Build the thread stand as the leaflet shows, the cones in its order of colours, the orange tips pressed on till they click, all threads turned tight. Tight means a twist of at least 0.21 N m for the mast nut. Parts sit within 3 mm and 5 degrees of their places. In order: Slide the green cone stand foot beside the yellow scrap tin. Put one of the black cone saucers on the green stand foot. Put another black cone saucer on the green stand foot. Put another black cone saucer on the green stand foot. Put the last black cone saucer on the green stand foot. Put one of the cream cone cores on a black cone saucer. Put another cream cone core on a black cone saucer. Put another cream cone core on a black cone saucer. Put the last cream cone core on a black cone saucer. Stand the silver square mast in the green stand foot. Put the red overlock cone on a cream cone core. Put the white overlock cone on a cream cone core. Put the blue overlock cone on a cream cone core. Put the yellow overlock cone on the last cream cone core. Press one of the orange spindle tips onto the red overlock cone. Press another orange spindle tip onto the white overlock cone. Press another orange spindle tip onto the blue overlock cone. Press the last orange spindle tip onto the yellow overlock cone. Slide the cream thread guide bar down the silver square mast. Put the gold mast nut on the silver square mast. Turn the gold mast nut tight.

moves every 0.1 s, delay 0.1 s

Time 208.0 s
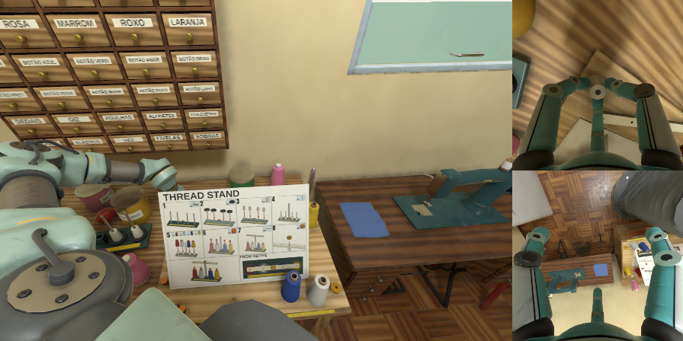C540 R614532247500600500417500556142t500418647i571541647m429541647e623505184 L427662384496598520535482592024t500520647i518490647m483490647e393563327

Lt500499499i498501499m503501498
Lt500496498i494504497m507504496
Lt500493496i490506494m511506493
Lt500492496i489506494m511506494
hold
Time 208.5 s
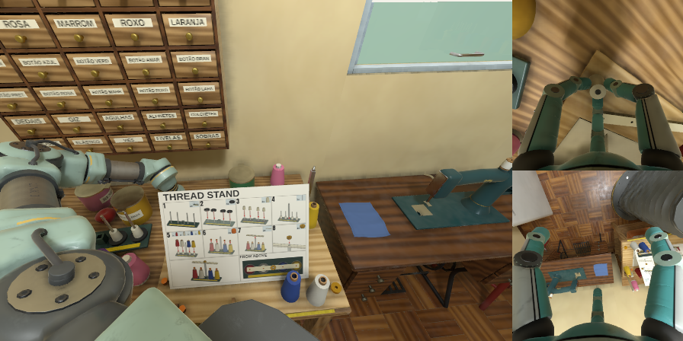C540 R614532247500600500417500556142t500418647i571541647m429541647e622505184 L427662384496598520535482592022t500519646i517491646m484491646e393563327

hold
Lt500493497
hold
hold
L501486496
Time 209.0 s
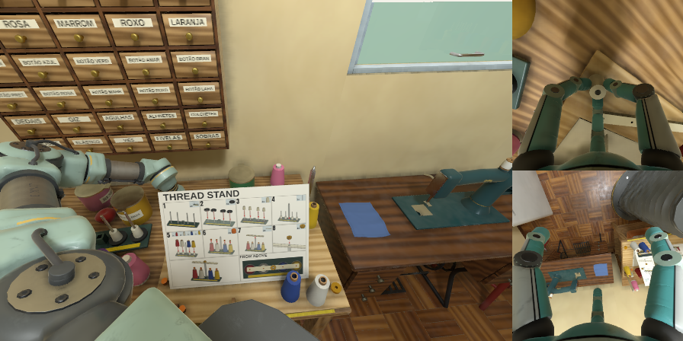C540 R614532247500600500417500556142t500418647i571541647m429541647e622505184 L427662384496598520535482592021t500518646i516491646m485491646e393563327

L501472493
L502455490
L501445486
L496439482
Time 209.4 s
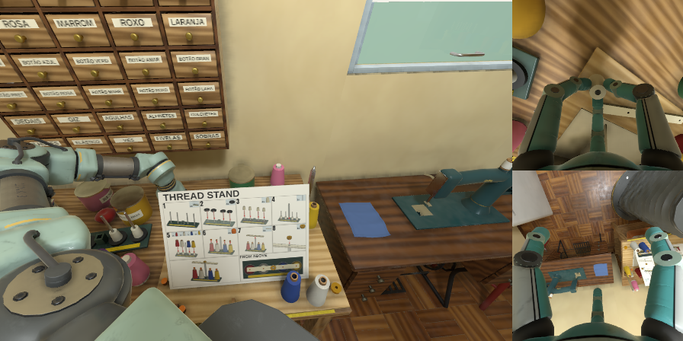C540 R614532247500600500417500556142t500418647i571541647m429541647e622505184 L427653382497598520534482592021t500518646i516491646m485491646e390561324

Re500499502 L488437478e476484468
L477442473e473486461
L467449470e472489454
L456462466
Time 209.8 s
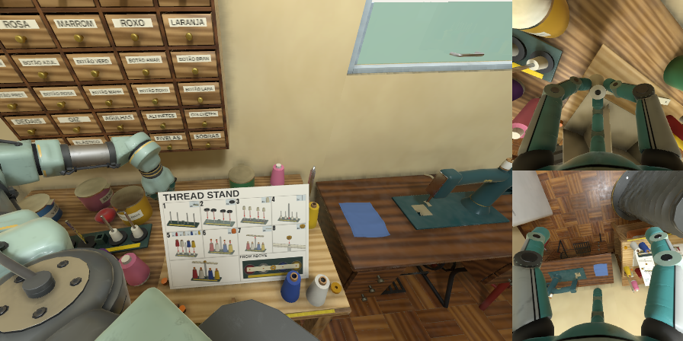C540 R614532247500600500417500556142t500418647i571541647m429541647e622505184 L423634375496598521535482592021t500518646i516491646m485491646e382555314

L448472465
L442481465
L439486467e481489445
L438489469e485490447
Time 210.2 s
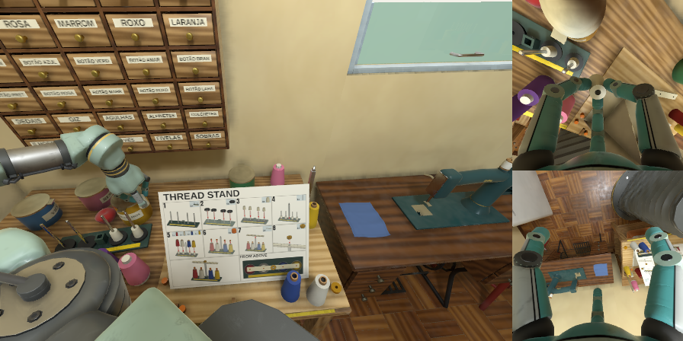C540 R615532247500600500417500556142t500418647i571541647m429541647e623505184 L406625364497598521535482592021t500518646i516491646m485491646e373551296

L437490472e488493450
L435491474
L433490477500499501500
L432491481
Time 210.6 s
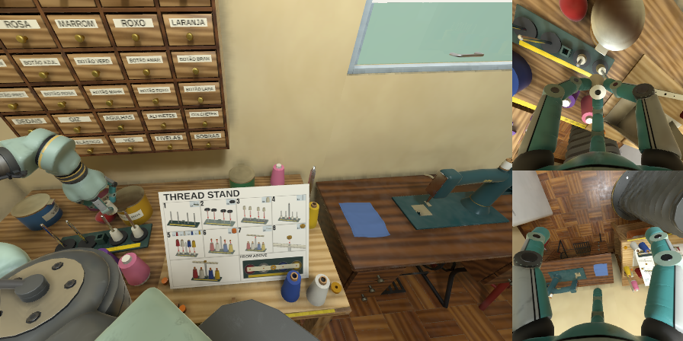C540 R615532247500600500417500556142t500418647i571541647m429541647e623505185 L385622356497598521535482592021t500518646i516491646m485491646e369548280

L431491484
L431490487e499498483
L431490489e499502491
L431490491
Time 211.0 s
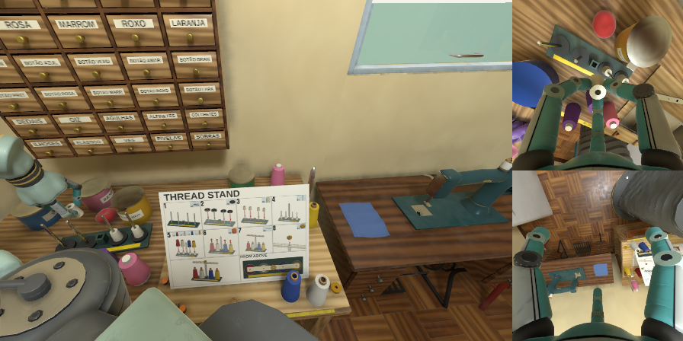C540 R615532247500600500417500556142t500418647i571541647m429541647e623505185 L363620351496598520534482592021t500518646i516491646m485491646e368546271

L432492492
L441502492
L452512494
L469519495
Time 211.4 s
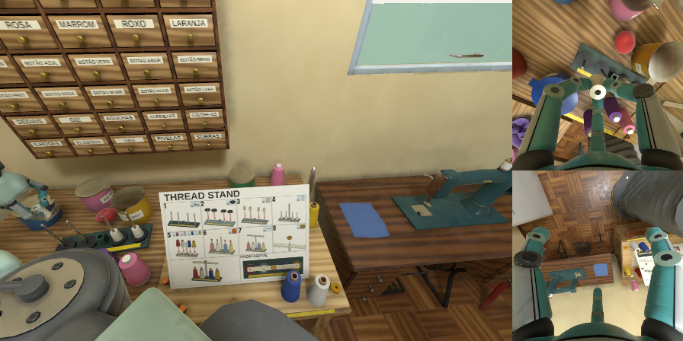C540 R615533247500600500417500556142t500418647i571541647m429541647e623505185 L342619349496598520534482592021t500518646i516491646m485491646e368547272

L484521497
L494515498
hold
hold
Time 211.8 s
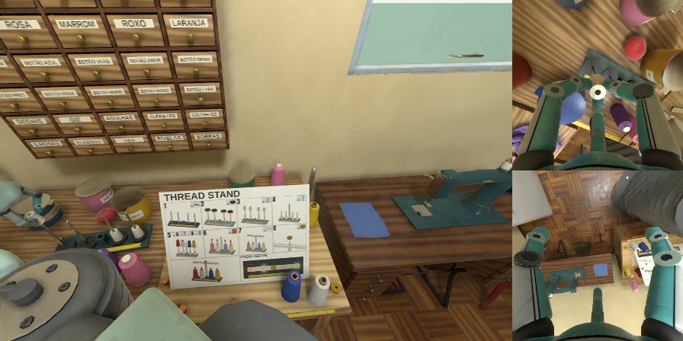C540 R615533247500600500417500556142t500418647i571541647m429541647e623505185 L336626348496598520534482592021t500518646i516491646m485491646e368551274

L500499498
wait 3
L500500499
L500502500499500499500
L500504500498500499500
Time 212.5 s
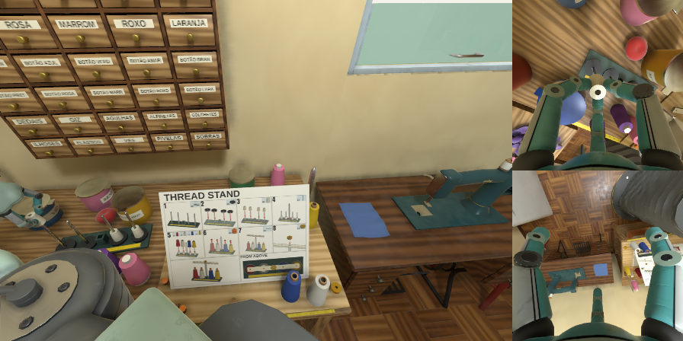C540 R615533247500600500417500556142t500418647i571541647m429541647e623505185 L336626348496598520534482592021t500518646i516491646m485491646e368551274

L501505500i490507495m510505496
L501505499
L501506499
L500505498
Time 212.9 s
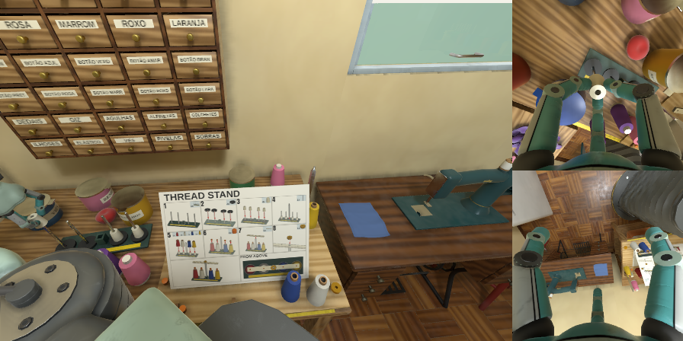C540 R615533247500600500417500556142t500418647i571541647m429541647e623505185 L336628348497598518534484593021t500518646i517491646m484491646e368552276

L500504498
hold
hold
hold
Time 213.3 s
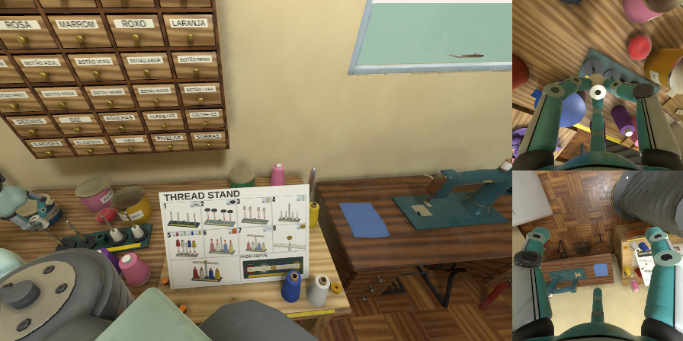C540 R615533247500600500417500556142t500418647i571541647m429541647e623505185 L336630348497598518534484593021t500518646i517491646m485491647e368553277

hold
L500508499e499508501
L500519499e501515503
L500532499e501523506
L500540499
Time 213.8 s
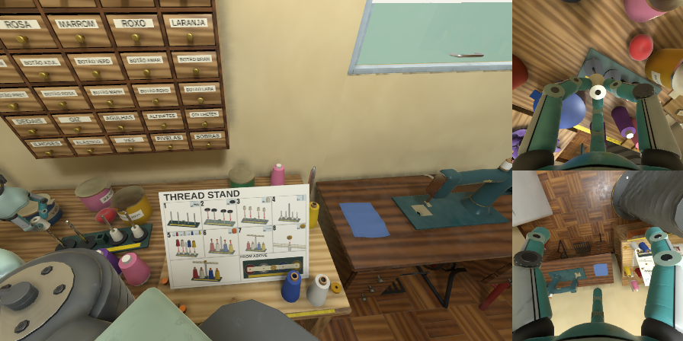C540 R615532247500600500417500556142t500418647i571541647m429541647e623505185 L336633348497598518534484593021t500518646i517491646m485491647e368555277

L501545499
L500545499
L501541499
L500535499
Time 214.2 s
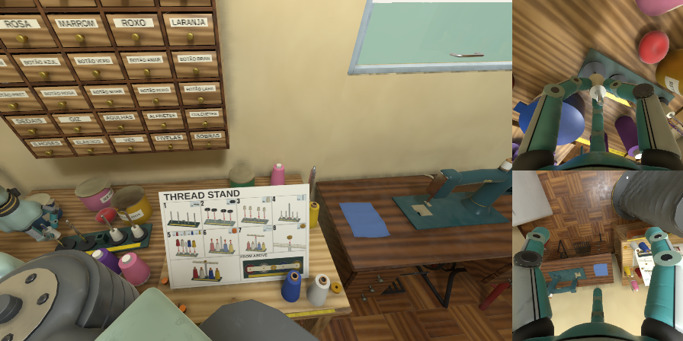C540 R615532247500600500417500556142t500418647i571541647m429541647e623505185 L336647348497598518534484593021t500519646i517491646m485491647e369563280

L500527499
L500520498
hold
L501505499
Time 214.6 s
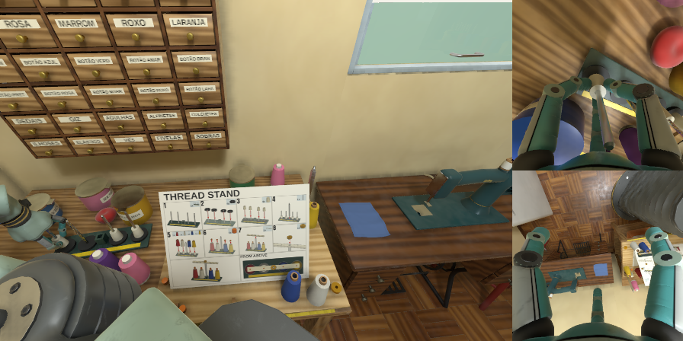C540 R615532247500600500417500556142t500418647i571541647m429541647e623505185 L336657348497598518534484593021t500519646i517491646m485491647e371569283

hold
L500499499
hold
hold
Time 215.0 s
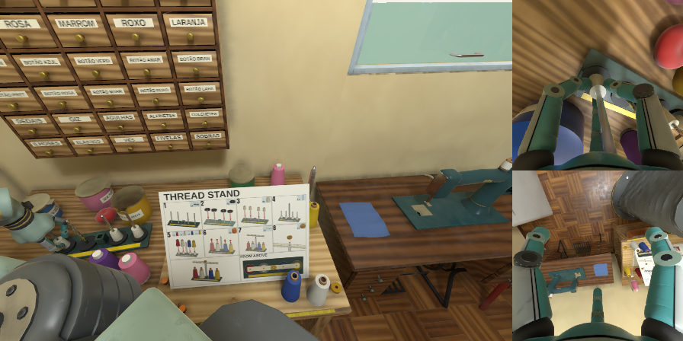C540 R615532247500600500417500556142t500418647i571541647m429541647e623505185 L336659348497598518534484593021t500519646i517491646m485491647e371570283

Lt500496499i495503498m505503498
L500497499t500501500i499500500m501500500
Lt500501500i501499500m499499500
L500494498t500503500i502499500m498498500
L501484498t500503500i503498500m497498500
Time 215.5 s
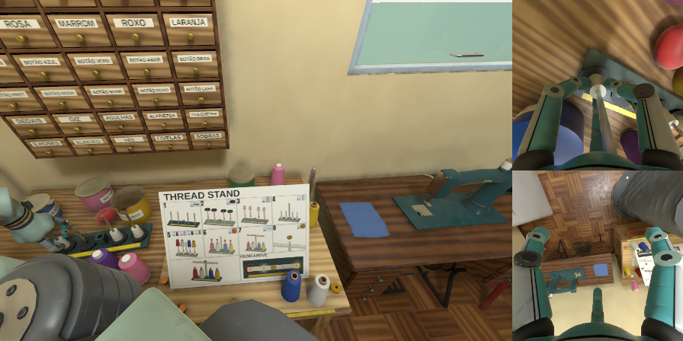C540 R615532247500600500417500556142t500418647i571541647m429541647e623505185 L336659348497598518534484593024t500520646i518490646m484491647e371570283

L500470498t500506500i505497500m493496500e496484490
L501454498
L500441498
L500432498
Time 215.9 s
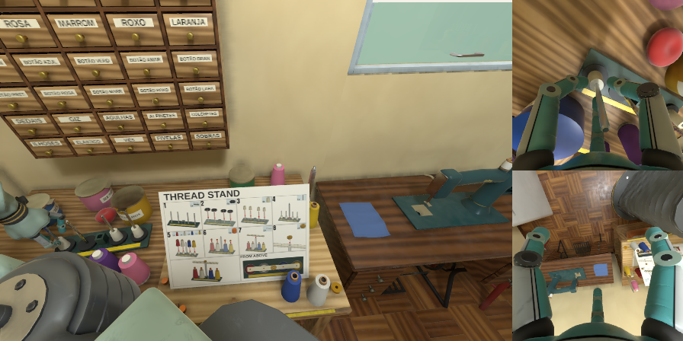C540 R615532247500600500417500556142t500418647i571541647m429541647e623505185 L336651348496598519534484593034t500525646i522488646m478487647e370566281

L501428499e497462489
L501426499e499461489
L502426499e500463491
L505426499e502462491
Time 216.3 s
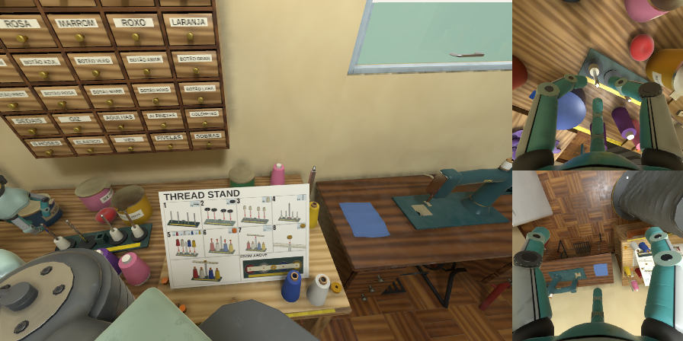C540 R615532247500600500417500556142t500418647i571541647m429541647e623504185 L336629348496598519534484593038t500526646i523487646m476486647e368553276

L511427499e503462492
L524433501e504464491
L538442503500501499500e505467490
L553458506500502499500e504476491
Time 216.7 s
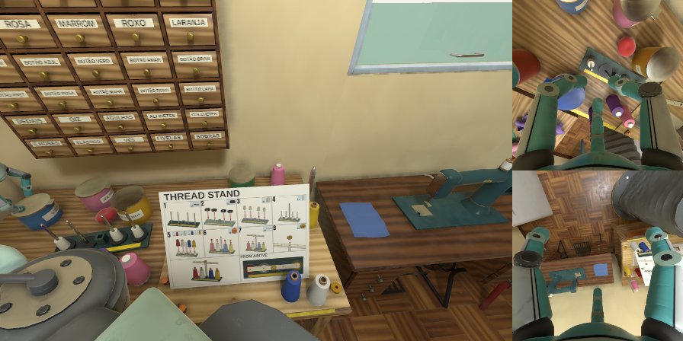C540 R615532247500600500417500556142t500418647i571541647m429541647e623505185 L339606348496598519534484593038t500526646i523487646m476486647e369541273

L563474507e503484493
L569487508500503499500e502491497
L571495508e501497501
L572500507500503499500
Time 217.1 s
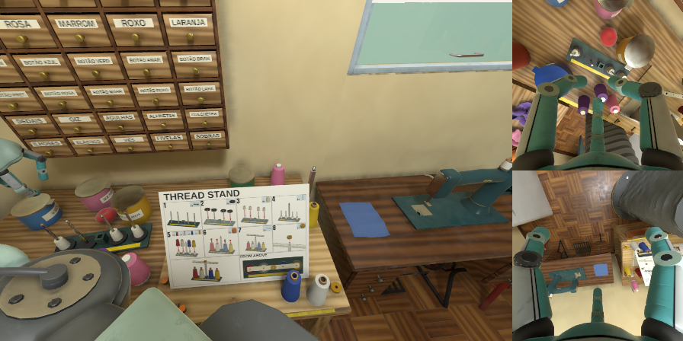C540 R615532247500600500417500556142t500418647i571541647m429541647e623505185 L358595351497598519536484592038t500526646i523487646m476486647e370534271

L573501507
L573502507501502499500
L573502508501502499500
L573502508501502499500e503507530
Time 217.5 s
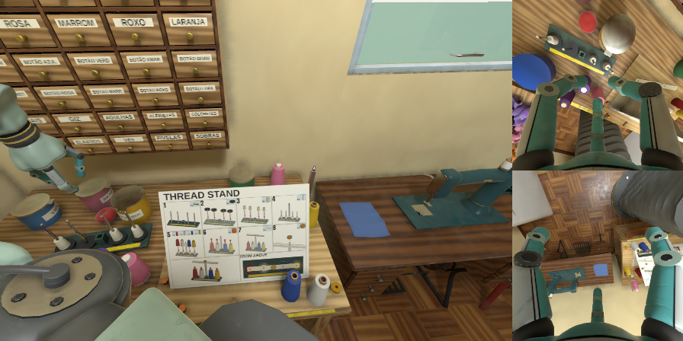C540 R615532247500600500417500556142t500418647i571541647m429541647e623504185 L381596354498598519538483591038t500526646i523487646m476486647e370533274

L573502508500503499500e504510536
L572501508e506512541
L572501508500503499500e510515548
L572502509e514516553
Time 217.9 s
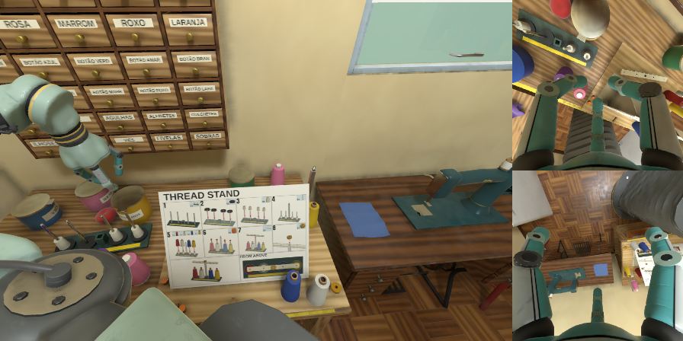C540 R615532247500600500417500556142t500418647i571541647m429541647e623505185 L405597357499598519540483590038t500526646i523487646m476486647e371536285

L572502510500502499500e518521558
L572502512500502499500
L572502513500502499500
L572502515501503499500
